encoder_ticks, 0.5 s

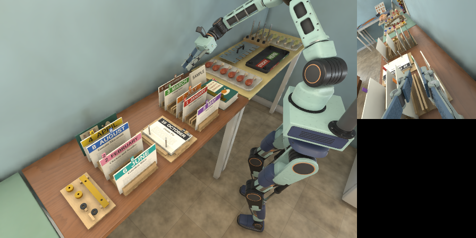R joints 55 51 34 90 41 59 70, 600 -75 204, 37 78 -50, 85 -51 -16, 24. Torso joints 430. Base. Camera 317 851 744, 24 -68 -69, -94 -35 2
2676,2623,2434,3069,2513,2723,2843,24,430,0,0,2048

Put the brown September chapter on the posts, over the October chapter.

2618,2701,2380,2885,2390,2801,2791,24,430,0,0,2048
